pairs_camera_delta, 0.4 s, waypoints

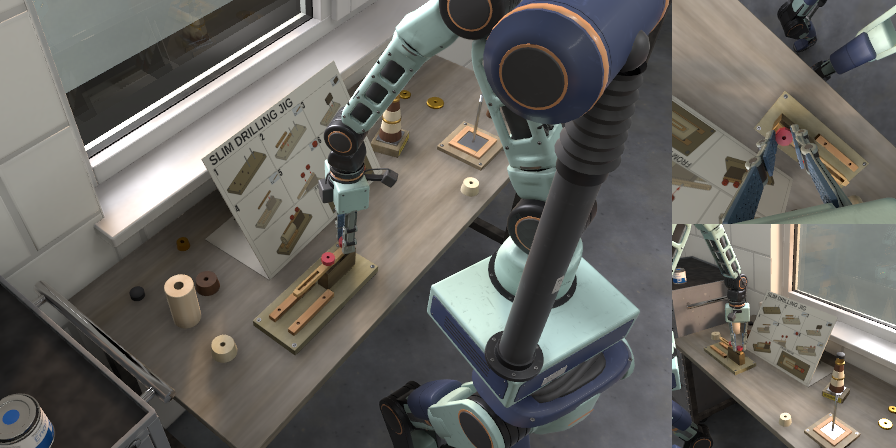R 20 29 1376, 0 68 73, 29 70 -65, 26. Base. Camera 1135, 0 -68 -73

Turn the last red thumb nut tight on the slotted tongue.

position x=+1 y=-1 z=+1 rotation rx=+0.4 ry=+35.1 rz=+37.9 grip=-10 | base forward=+0 left=+0 turn_left=+0.0
